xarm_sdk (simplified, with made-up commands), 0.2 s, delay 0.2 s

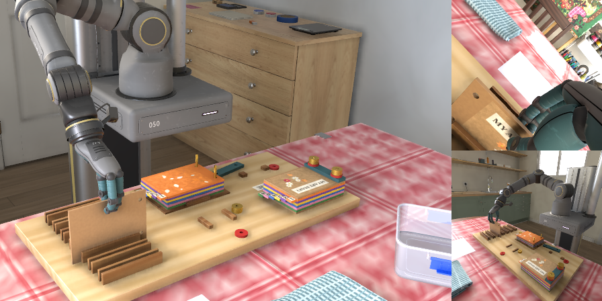R 437 -282 118, 0 0 -100, 100 4 0, 10, tips 13 28 105, 18 49 106, 3 51 105. Base. Camera 1249 -648 600, -73 56 -39, 59 81 4
arm.set_servo_cartesian([437.0, -281.8, 118.4, 179.9, 0.1, 92.4])
arm.set_gripper_position(102)
arm.move_thumb(12.9, 27.8, 104.7)
arm.move_index(18.2, 49.4, 105.8)
arm.move_middle(3.3, 50.8, 105.4)
base.move(0.0, 0.0, 0.0)

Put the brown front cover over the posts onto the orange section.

arm.set_servo_cartesian([437.3, -281.8, 119.4, 179.9, 0.0, 92.4])
arm.set_gripper_position(5)
arm.move_thumb(13.0, 33.3, 104.8)
arm.move_index(18.2, 41.5, 105.8)
arm.move_middle(3.3, 43.1, 105.4)
base.move(-0.1, -0.1, 0.0)
